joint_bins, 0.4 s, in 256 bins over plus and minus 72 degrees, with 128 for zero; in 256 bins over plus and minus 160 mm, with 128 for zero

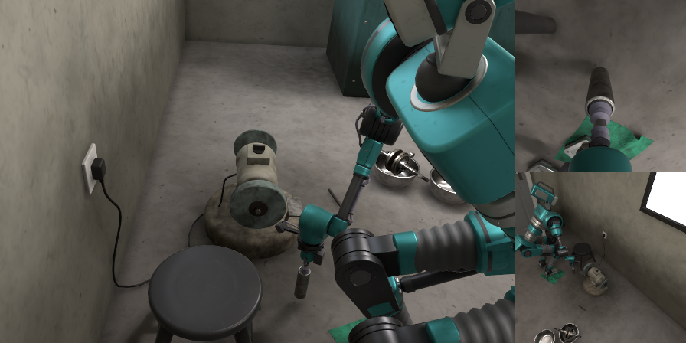R joints 30 45 -57 83 14 -38 -99, 223 -302 134, 0 0 -100, -42 -91 0, 0. Torso joints 89. Camera 440 532 1062, -6 -81 -58, -100 3 7

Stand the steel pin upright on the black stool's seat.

123 142 131 154 128 116 135 0 128
